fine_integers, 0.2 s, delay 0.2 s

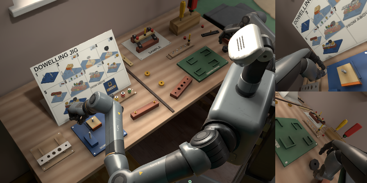R 230 -659 61, 0 0 -100, 100 -8 0, 34, tips 17 12 123, 27 80 125, 6 43 74, -13 40 67. L 643 171 84, 7 17 -98, -100 5 -7, 0, tips 15 -38 123, 24 -55 125, 6 -45 64, -14 -42 57. Base. Camera 56 770 1226, 29 -58 -76, -89 -46 1
23012,-65912,6148,23050,21338,81,3364,1706,1175,12338,2659,8048,12518,560,4331,7435,-1311,4029,6675,64292,17128,8422,-20493,21500,1050,0,1471,-3810,12325,2419,-5501,12500,560,-4471,6365,-1352,-4248,5654,0,0,0

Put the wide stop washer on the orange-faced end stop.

23020,-65921,6163,23047,21336,85,3390,1671,1111,12337,2697,8040,12522,560,4352,7358,-1331,4047,6614,61462,12597,8757,-23603,20644,26,18,1750,-4820,11993,2322,-4423,12078,560,-4473,6432,-1329,-4170,5708,-5,0,-1
